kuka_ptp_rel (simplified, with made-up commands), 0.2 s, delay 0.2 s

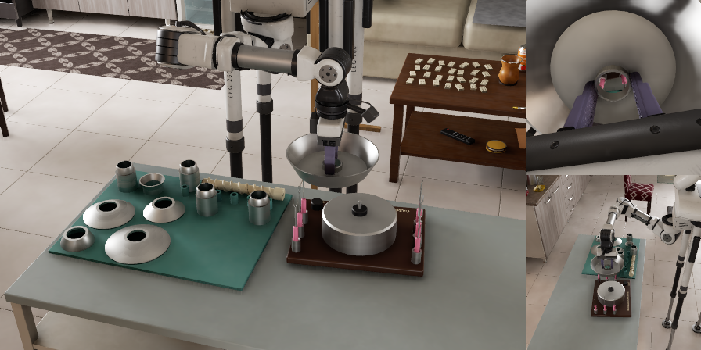R joints 23 110 -83 110 -69 89 -8, 605 261 218, 0 0 -100, 99 12 0, 43. Torso joints 668. Base. Camera 1915 576 1024, -80 -29 -53, -32 95 -4

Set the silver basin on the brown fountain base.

PTP_REL {A1 -3.00, A2 -2.30, A3 -4.16, A4 0.36, A5 -3.57, A6 -3.08, A7 2.45}
GRIP(32.9)
